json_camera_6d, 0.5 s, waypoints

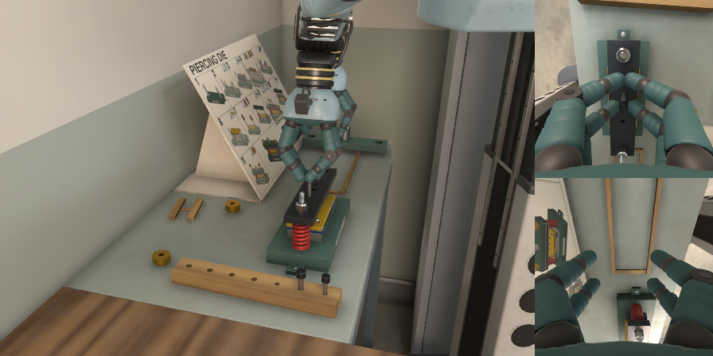R 122 -107 1081, 1 92 40, 96 11 -27, 57, tips 18 -37 131, 19 36 131, -19 36 130, -19 -37 131. L 64 -8 809, -6 98 21, -96 -11 27, 0, tips 19 8 129, 19 -7 129, -19 -12 130, -19 12 130. Base. Camera 1273, -1 -92 -40
{"right": {"position": [0.122, -0.107, 1.081], "rotation": [0.290, -0.387, 0.875, 0.957, 0.110, -0.269], "gripper": 0.057, "thumb": [0.018, -0.037, 0.131], "index": [0.019, 0.036, 0.131], "middle": [-0.019, 0.036, 0.130], "ring": [-0.019, -0.037, 0.131]}, "left": {"position": [0.064, -0.008, 0.809], "rotation": [-0.284, 0.185, -0.941, -0.957, -0.111, 0.267], "gripper": 0.000, "thumb": [0.019, 0.008, 0.129], "index": [0.019, -0.007, 0.129], "middle": [-0.019, -0.012, 0.130], "ring": [-0.019, 0.012, 0.130]}, "base": [0.000, 0.000, 0.000]}

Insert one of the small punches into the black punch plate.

{"right": {"position": [0.122, -0.107, 1.081], "rotation": [0.291, -0.387, 0.875, 0.957, 0.111, -0.269], "gripper": 0.057, "thumb": [0.018, -0.037, 0.131], "index": [0.019, 0.037, 0.131], "middle": [-0.019, 0.036, 0.131], "ring": [-0.019, -0.037, 0.131]}, "left": {"position": [0.064, 0.017, 0.820], "rotation": [-0.284, 0.185, -0.941, -0.957, -0.111, 0.267], "gripper": 0.000, "thumb": [0.019, 0.008, 0.129], "index": [0.019, -0.006, 0.128], "middle": [-0.019, -0.006, 0.128], "ring": [-0.019, 0.006, 0.128]}, "base": [0.000, 0.000, 0.000]}
